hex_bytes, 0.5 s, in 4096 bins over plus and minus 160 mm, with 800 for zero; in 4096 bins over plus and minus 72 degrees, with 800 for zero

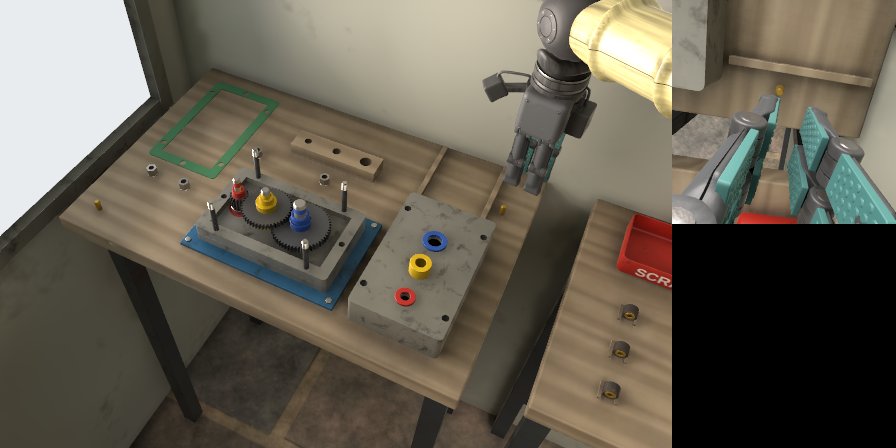R 265 616 598, 0 100 -1, 57 1 82, 19. Camera 707, 0 77 63, 100 0 0

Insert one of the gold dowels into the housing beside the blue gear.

7FA7FD8697F980B7F4D3E
